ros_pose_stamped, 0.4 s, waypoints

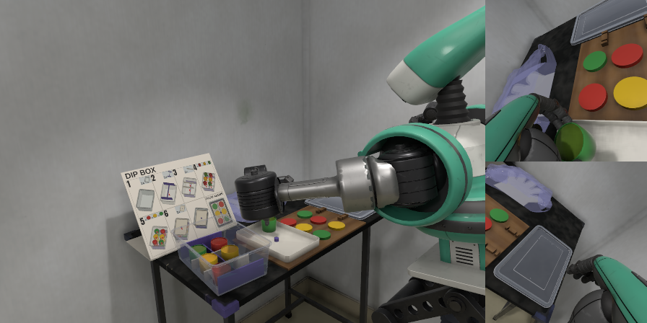R 354 -386 999, 1 0 -100, 100 1 1, 96, tips 15 -12 123, 21 106 124, 4 106 125, -13 107 122, -28 104 102. L 591 60 846, -1 0 -100, -57 82 0, 49, tips 15 -15 124, 24 -79 125, 6 -80 125, -10 -40 65, -21 -39 59. Base. Camera -221 845 1341, 74 -62 -24, -65 -76 -5
right_pose: {position: {x: 0.3536, y: -0.3856, z: 0.9988}, orientation: {x: 0.704, y: 0.710, z: 0.003, w: 0.003}}
right_gripper: {position: 0.0960}
right_thumb: {thumb_x: 0.0150, thumb_y: -0.0121, thumb_z: 0.1230}
right_index: {index_x: 0.0211, index_y: 0.1057, index_z: 0.1242}
right_middle: {middle_x: 0.0040, middle_y: 0.1064, middle_z: 0.1253}
right_ring: {ring_x: -0.0125, ring_y: 0.1068, ring_z: 0.1216}
right_little: {little_x: -0.0282, little_y: 0.1044, little_z: 0.1022}
left_pose: {position: {x: 0.5910, y: 0.0602, z: 0.8465}, orientation: {x: 0.301, y: -0.954, z: -0.002, w: 0.002}}
left_gripper: {position: 0.0492}
left_thumb: {thumb_x: 0.0148, thumb_y: -0.0155, thumb_z: 0.1245}
left_index: {index_x: 0.0237, index_y: -0.0794, index_z: 0.1255}
left_middle: {middle_x: 0.0058, middle_y: -0.0799, middle_z: 0.1254}
left_ring: {ring_x: -0.0103, ring_y: -0.0400, ring_z: 0.0652}
left_little: {little_x: -0.0213, little_y: -0.0392, little_z: 0.0591}
base: {forward: 0.0000, left: 0.0000, turn_left: 0.000}

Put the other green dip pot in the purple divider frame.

right_pose: {position: {x: 0.3533, y: -0.3854, z: 0.9985}, orientation: {x: 0.704, y: 0.710, z: 0.003, w: 0.003}}
right_thumb: {thumb_x: 0.0149, thumb_y: -0.0120, thumb_z: 0.1231}
right_index: {index_x: 0.0211, index_y: 0.1056, index_z: 0.1243}
right_middle: {middle_x: 0.0039, middle_y: 0.1063, middle_z: 0.1253}
right_ring: {ring_x: -0.0126, ring_y: 0.1067, ring_z: 0.1216}
right_little: {little_x: -0.0282, little_y: 0.1043, little_z: 0.1022}
left_pose: {position: {x: 0.5913, y: 0.0603, z: 0.8789}, orientation: {x: 0.299, y: -0.954, z: 0.001, w: 0.002}}
left_gripper: {position: 0.0322}
left_thumb: {thumb_x: 0.0160, thumb_y: -0.0306, thumb_z: 0.1223}
left_index: {index_x: 0.0227, index_y: -0.0703, index_z: 0.1242}
left_middle: {middle_x: 0.0058, middle_y: -0.0716, middle_z: 0.1240}
left_ring: {ring_x: -0.0102, ring_y: -0.0399, ring_z: 0.0601}
left_little: {little_x: -0.0203, little_y: -0.0402, little_z: 0.0550}
base: {forward: 0.0001, left: -0.0005, turn_left: 0.000}
